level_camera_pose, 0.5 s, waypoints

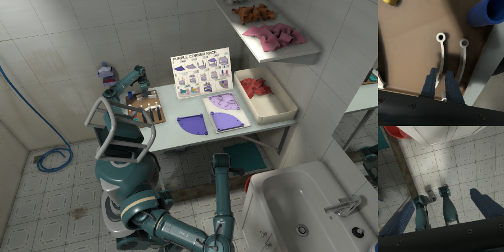R 78 983 517, 0 100 0, 20 0 -98, 110. L -382 1124 1351, 1 100 0, -29 0 96, 18. Base. Camera 1165, -4 74 67, 100 6 0
R519746379500600500520500402110 L405781588501600500471500596018 B500500500

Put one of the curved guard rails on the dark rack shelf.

L405785588501600501471500596000
